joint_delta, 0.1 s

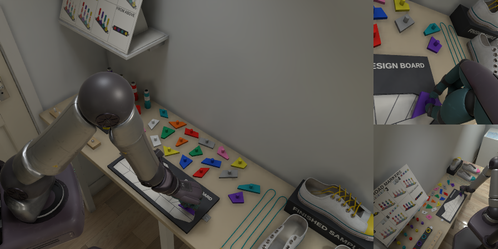R joints 30 43 21 128 25 -30 -29, 464 -76 56, 0 0 -100, 96 -29 1, 1, tips 15 33 124, 16 55 126, 7 44 65, -10 41 58, -21 41 52. Torso joints 727. Camera 208 -582 955, 31 65 -69, 90 -43 1

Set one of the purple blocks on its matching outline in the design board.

R510516502503486487509499t502509498i501491497m500500499r499501499l500500500
